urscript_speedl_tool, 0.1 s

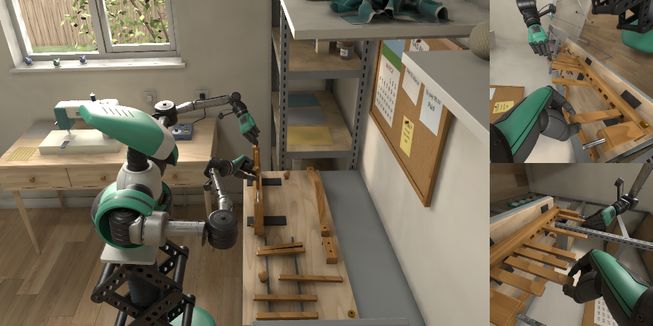R 15 942 1430, 86 52 1, -1 -1 100, 6, tips 15 32 125, 15 62 126, 7 44 67, -10 41 60, -21 40 54. L 21 954 1746, 54 84 -1, 3 -1 100, 8, tips 16 -29 125, 16 -60 126, 6 -43 68, -10 -41 60, -21 -40 55. Base. Camera 1185, -2 52 85, 100 3 0

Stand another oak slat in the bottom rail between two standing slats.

speedl(in_tool([0.000, 0.000, 0.000, 0.00, 0.00, 0.00]), a=5) # right
rq_move(255) # right
set_thumb([0.000, 0.000, 0.000]) # right
set_index([0.000, 0.000, 0.000]) # right
set_middle([0.000, 0.000, 0.000]) # right
set_ring([0.000, 0.000, 0.000]) # right
set_little([0.000, 0.000, 0.000]) # right
speedl(in_tool([0.000, 0.000, 0.000, 0.00, 0.00, 0.00]), a=5) # left
rq_move(255) # left
set_thumb([0.000, 0.000, 0.000]) # left
set_index([0.000, 0.000, 0.000]) # left
set_middle([0.000, 0.000, 0.000]) # left
set_ring([0.000, 0.000, 0.000]) # left
set_little([0.000, 0.000, 0.000]) # left
set_base([0.000, 0.000, 0.00])
